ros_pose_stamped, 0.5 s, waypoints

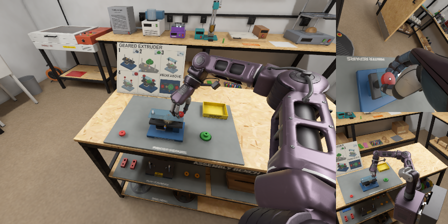R 472 -242 128, 0 1 -100, -20 98 0, 21, tips 14 22 104, 21 56 105, 5 56 105, -8 36 47, -18 35 43. Base. Head -24 42. Camera 129 -36 491, 68 -30 -67, -40 -92 0
pose: {position: {x: 0.4721, y: -0.2416, z: 0.1281}, orientation: {x: -0.099, y: 0.995, z: 0.003, w: 0.003}}
gripper: {position: 0.0210}
thumb: {thumb_x: 0.0137, thumb_y: 0.0224, thumb_z: 0.1044}
index: {index_x: 0.0206, index_y: 0.0560, index_z: 0.1052}
middle: {middle_x: 0.0051, middle_y: 0.0561, middle_z: 0.1051}
ring: {ring_x: -0.0085, ring_y: 0.0358, ring_z: 0.0468}
little: {little_x: -0.0183, little_y: 0.0348, little_z: 0.0425}
base: {forward: 0.0000, left: 0.0000, turn_left: 0.000}
head: {pan: -0.413, tilt: 0.729}

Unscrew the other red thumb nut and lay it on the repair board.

pose: {position: {x: 0.4725, y: -0.2414, z: 0.1275}, orientation: {x: 0.059, y: 0.998, z: 0.001, w: -0.002}}
gripper: {position: 0.0316}
thumb: {thumb_x: 0.0141, thumb_y: 0.0172, thumb_z: 0.1044}
index: {index_x: 0.0205, index_y: 0.0623, index_z: 0.1055}
middle: {middle_x: 0.0052, middle_y: 0.0622, middle_z: 0.1051}
ring: {ring_x: -0.0089, ring_y: 0.0353, ring_z: 0.0473}
little: {little_x: -0.0180, little_y: 0.0349, little_z: 0.0425}
base: {forward: 0.0000, left: -0.0001, turn_left: 0.000}
head: {pan: -0.411, tilt: 0.730}
